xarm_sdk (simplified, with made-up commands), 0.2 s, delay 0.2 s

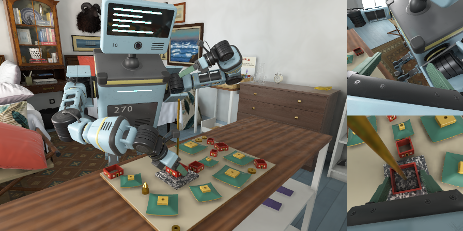R 552 70 50, -24 62 -75, 93 37 0, 70. L 269 212 371, -44 -75 -50, -87 50 1, 110. Base. Camera 1223 -213 477, -89 35 -29, 37 93 2
right.set_servo_cartesian([551.8, 69.7, 49.6, -179.9, -41.5, 111.5])
right.set_gripper_position(543)
left.set_servo_cartesian([269.0, 211.8, 370.8, 179.3, -60.1, -119.4])
left.set_gripper_position(850)
base.move(0.0, 0.0, 0.0)

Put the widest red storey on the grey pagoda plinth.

right.set_servo_cartesian([559.7, 45.0, 70.8, -179.9, -41.5, 111.4])
left.set_servo_cartesian([269.0, 211.8, 370.8, 179.3, -60.2, -119.4])
base.move(-0.1, -0.1, 0.0)
